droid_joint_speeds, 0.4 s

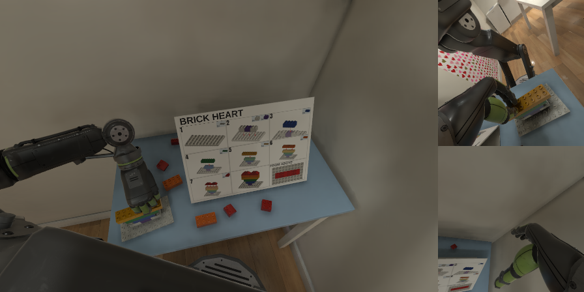R joints 109 16 -59 64 -118 104 -141, 583 -111 550, 0 0 -100, 100 0 0, 96, tips 15 -12 123, 21 106 124, 4 106 125, -13 107 122, -28 104 102. L joints 24 69 -45 119 100 -91 -102, 233 276 101, 0 0 -100, 80 60 0, 3, tips 15 -36 125, 24 -54 124, 6 -55 125, -10 -40 66, -22 -39 60. Torso joints 471. Base. Camera 91 18 651, 58 15 -80, 25 -97 0

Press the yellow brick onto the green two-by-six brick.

[0.00, 0.02, 0.01, 0.03, 0.01, 0.01, 0.01, 0.00, 0.000, 0.000, 0.000, 0.000, 0.000, 0.000, 0.000, 0.000, 0.000, 0.000, 0.000, 0.000, 0.000, 0.000, 0.000, 0.04, 0.06, 0.05, 0.10, 0.08, -0.03, 0.07, 0.92, 0.000, 0.000, 0.000, 0.000, -0.003, 0.001, 0.000, -0.003, 0.002, 0.000, 0.000, 0.000, 0.000, 0.000, 0.000, 0.000, 0.000, 0.000, 0.000]
